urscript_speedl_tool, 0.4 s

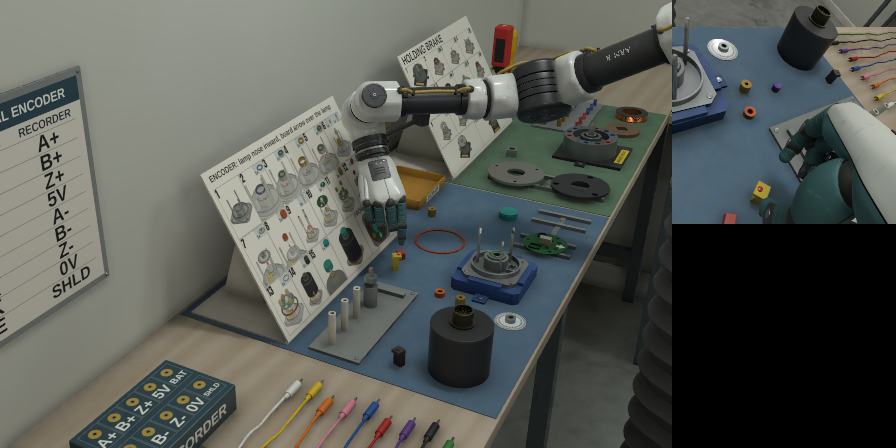R 112 719 1353, 17 99 2, 15 0 -99, 22, tips 15 21 124, 15 73 125, 6 43 74, -10 40 66, -21 39 59. Base. Camera 797, 0 46 89, 100 0 0

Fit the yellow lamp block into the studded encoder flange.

speedl(in_tool([-0.007, -0.004, 0.017, 0.00, 0.00, 0.00]), a=5)
rq_move(202)
set_thumb([0.000, 0.007, 0.000])
set_index([0.000, -0.004, 0.000])
set_middle([0.000, 0.000, 0.000])
set_ring([0.000, 0.000, 0.000])
set_little([0.000, 0.000, 0.000])
set_base([0.000, 0.000, 0.000])
